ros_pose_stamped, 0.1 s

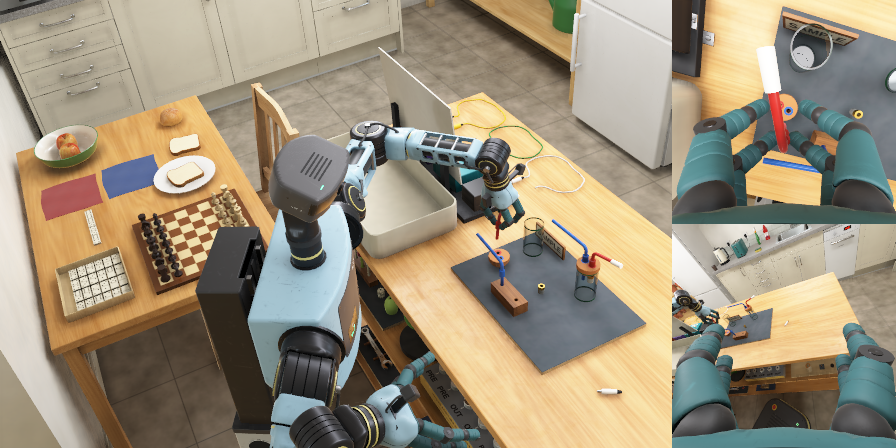R 307 -320 452, 70 59 -40, 50 -80 -32, 112, tips 19 -66 131, 19 66 131, -19 66 131, -19 -66 131. L 432 457 154, 13 16 -98, 71 -70 -2, 28, tips 19 22 131, 19 -22 131, -19 -12 129, -19 12 129. Base. Camera 353 -1015 1394, -18 75 -64, 98 12 -13
right_pose: {position: {x: 0.3067, y: -0.3203, z: 0.4520}, orientation: {x: -0.824, y: -0.143, z: -0.473, w: 0.278}}
right_gripper: {position: 0.1117}
right_thumb: {thumb_x: 0.0186, thumb_y: -0.0658, thumb_z: 0.1312}
right_index: {index_x: 0.0186, index_y: 0.0657, index_z: 0.1312}
right_middle: {middle_x: -0.0186, middle_y: 0.0657, middle_z: 0.1312}
right_ring: {ring_x: -0.0186, ring_y: -0.0657, ring_z: 0.1312}
left_pose: {position: {x: 0.4320, y: 0.4566, z: 0.1542}, orientation: {x: -0.917, y: -0.385, z: -0.090, w: 0.051}}
left_gripper: {position: 0.0280}
left_thumb: {thumb_x: 0.0186, thumb_y: 0.0218, thumb_z: 0.1313}
left_index: {index_x: 0.0186, index_y: -0.0224, index_z: 0.1314}
left_middle: {middle_x: -0.0186, middle_y: -0.0121, middle_z: 0.1294}
left_ring: {ring_x: -0.0186, ring_y: 0.0120, ring_z: 0.1294}
base: {forward: 0.0000, left: 0.0000, turn_left: 0.000}

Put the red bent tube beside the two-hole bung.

left_pose: {position: {x: 0.4288, y: 0.4746, z: 0.1108}, orientation: {x: -0.855, y: -0.503, z: -0.112, w: 0.068}}
left_thumb: {thumb_x: 0.0186, thumb_y: 0.0220, thumb_z: 0.1313}
left_index: {index_x: 0.0186, index_y: -0.0223, index_z: 0.1315}
left_middle: {middle_x: -0.0186, middle_y: 0.0094, middle_z: 0.1186}
left_ring: {ring_x: -0.0186, ring_y: -0.0095, ring_z: 0.1186}
